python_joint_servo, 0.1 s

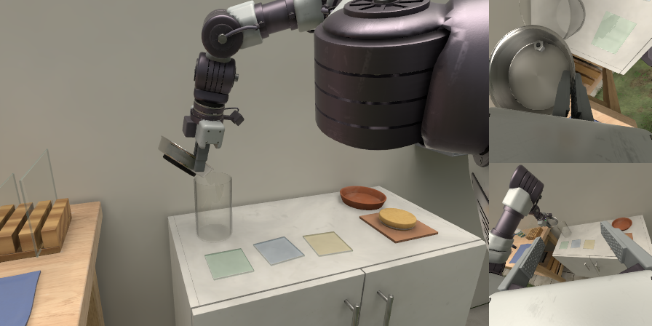R joints 84 50 -32 144 -59 2 -41, 400 -23 1313, 36 89 -27, 89 -42 -17, 104. L joints 110 9 98 111 61 2 106, 357 588 1020, 8 27 -96, -65 -72 -25, 5. Torso joints 757. Camera -221 190 1270, 85 41 -31, 44 -90 1
right.servo_j([1.471, 0.875, -0.561, 2.515, -1.035, 0.037, -0.716])
right.gripper.move(0.104)
left.servo_j([1.920, 0.163, 1.718, 1.929, 1.062, 0.039, 1.858])
left.gripper.move(0.005)
torso.move(0.757)

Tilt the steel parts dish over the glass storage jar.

right.servo_j([1.469, 0.877, -0.560, 2.515, -1.034, 0.038, -0.718])
left.servo_j([1.856, 0.064, 1.703, 1.905, 0.999, 0.104, 1.944])
left.gripper.move(0.000)
